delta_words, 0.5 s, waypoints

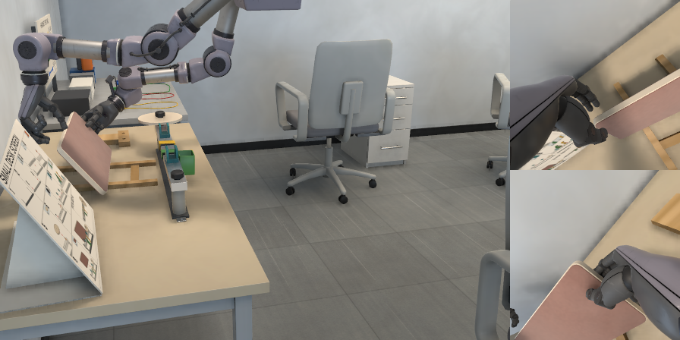R -555 460 1711, -10 21 -97, -86 47 19, 13, tips 16 35 124, 22 63 126, 5 62 125, -12 43 56, -28 40 51. L -535 389 1391, 54 83 15, 80 -56 21, 42, tips 15 -18 124, 23 -75 125, 5 -76 125, -11 -40 66, -27 -38 59. Base. Camera 1336, 0 34 94, 100 1 0

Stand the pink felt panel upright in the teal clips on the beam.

R right 0 tipaway 0 close 13t502531486i498481493m500488495r500500500l500500500 L left 1 down 21 away 1 tipaway 2 cw 3 tipright 2 close 6t500495500i500503500m500503500r500501499l500500500 B500500500
